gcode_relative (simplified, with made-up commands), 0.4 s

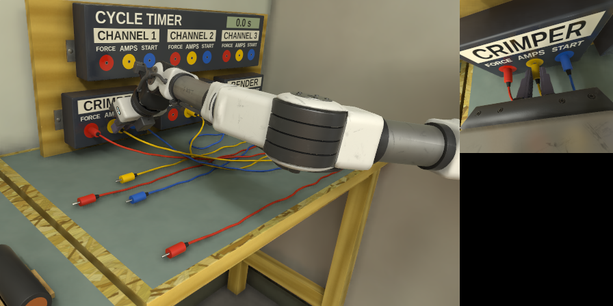R 994 -50 72, 71 -28 -65, -37 -93 0, 15. Base. Camera 474 673 378, 29 -88 -38, -93 -35 9

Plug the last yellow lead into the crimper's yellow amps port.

G91 G1 X10.7 Y-4.7 Z0.3 A0.0 B-0.7 C0.0 S0.0
M100 (base) -0.4 0.1 0.0
